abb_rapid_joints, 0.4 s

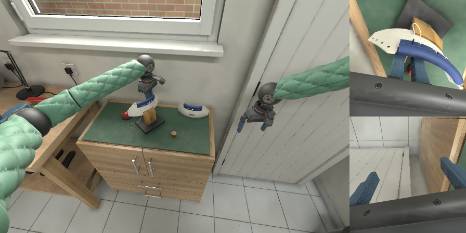R joints -44 125 14 124 93 -47 51, 589 -420 166, 0 0 -100, 0 100 0, 110. L joints 68 28 -70 89 68 -99 112, 851 76 182, 2 3 -100, -82 57 0, 13. Torso joints 762. Base. Camera 146 -11 724, 71 -6 -70, -9 -100 0
T_ROB_R: MoveAbsJ [-43.7,124.7,13.6,124.3,92.7,-47.5,51.0], vmax, fine, tool0;
T_ROB_R: g_MoveTo 110.0;
T_ROB_L: MoveAbsJ [68.0,28.1,-70.1,89.3,68.1,-98.8,111.6], vmax, fine, tool0;
T_ROB_L: g_MoveTo 12.5;
Set_torso [761.6];
Set_base [0.0,0.0,0.0];

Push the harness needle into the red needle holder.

T_ROB_L: g_MoveTo 0.0;
